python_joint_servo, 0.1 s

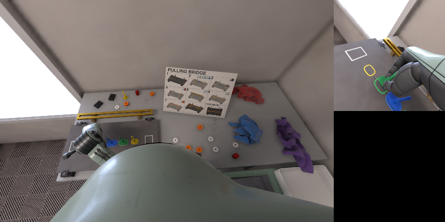R joints -45 1 123 -13 -89 25, 431 320 97, -3 7 -100, 95 30 0, 0, tips 19 43 148, 22 69 150, 8 54 76, -13 51 68. Torso joints 715. Base. Head -10 58. Camera 98 -12 822, 53 -10 -84, -18 -98 0
arm.servo_j([-0.791, 0.019, 2.150, -0.228, -1.559, 0.440])
arm.gripper.move(0.000)
arm.move_thumb(0.019, 0.043, 0.148)
arm.move_index(0.022, 0.069, 0.150)
arm.move_middle(0.008, 0.054, 0.076)
arm.move_ring(-0.013, 0.051, 0.068)
torso.move(0.715)
base.move(0.000, 0.000, 0.000)
head.move(-0.179, 1.004)

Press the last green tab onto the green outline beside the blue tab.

arm.servo_j([-0.816, -0.007, 2.129, -0.281, -1.515, 0.534])
arm.move_thumb(0.023, 0.060, 0.143)
arm.move_index(0.024, 0.053, 0.144)
arm.move_middle(0.008, 0.053, 0.076)
arm.move_ring(-0.013, 0.050, 0.068)
head.move(-0.177, 1.004)
